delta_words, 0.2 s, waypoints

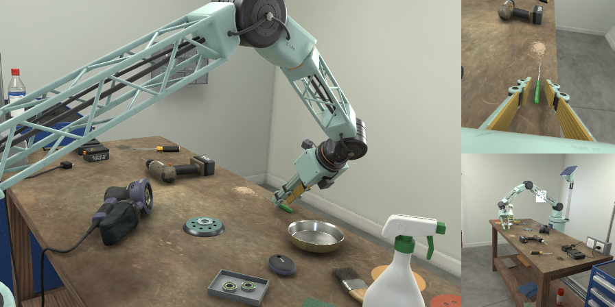R 200 538 1376, -38 74 56, 83 1 56, 40. Base. Camera 579, 1 28 96, 100 -5 0

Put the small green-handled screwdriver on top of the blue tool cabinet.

R down 11 cw 1 tipright 1
